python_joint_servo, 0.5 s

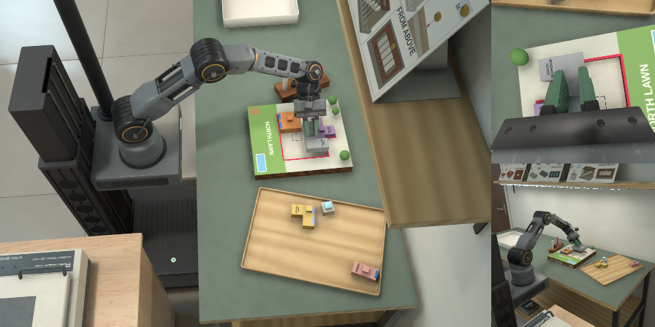R joints -12 49 74 -47 75 -59, 613 -18 118, 2 -72 -70, -100 -3 0, 17. Torso joints 454. Base. Camera 378 -943 1485, 1 51 -86, 100 -6 -2
arm.servo_j([-0.210, 0.848, 1.287, -0.820, 1.308, -1.038])
arm.gripper.move(0.017)
torso.move(0.454)
base.move(0.000, 0.000, 0.000)

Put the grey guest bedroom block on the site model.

arm.servo_j([-0.215, 0.892, 1.286, -0.827, 1.281, -1.002])
arm.gripper.move(0.000)
